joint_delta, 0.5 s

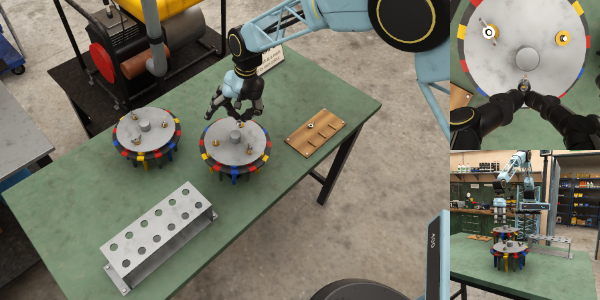R joints 17 41 -14 94 15 44 -43, 711 -323 222, 5 0 -100, 100 8 5, 0, tips 0 -13 175, 30 95 177, 0 9 177, -30 95 176. Torso joints 650. Base. Camera 499 382 1036, 21 -56 -80, -94 -35 0

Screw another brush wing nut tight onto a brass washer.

R468525535468491487485501t500508497i500500500m500487495r500500500 B500500500
